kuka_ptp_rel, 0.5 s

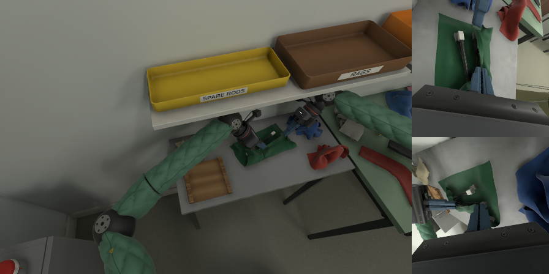R joints 77 51 -76 96 119 -78 28, 788 -205 42, -19 61 -77, 15 -75 -64, 2. L joints 74 30 -73 97 109 -69 -21, 753 -83 42, -23 -66 -71, -94 -3 33, 2. Torso joints 451. Base. Camera 417 211 748, 52 -9 -85, -21 -98 -3

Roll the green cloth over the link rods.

R: PTP_REL {A1 -0.11, A2 -0.02, A3 0.01, A4 -0.11, A5 0.11, A6 0.14, A7 0.33}
R: GRIP(0.0)
L: PTP_REL {A1 -0.19, A2 -0.08, A3 0.15, A4 -0.30, A5 0.36, A6 -0.27, A7 -0.68}
L: GRIP(0.0)
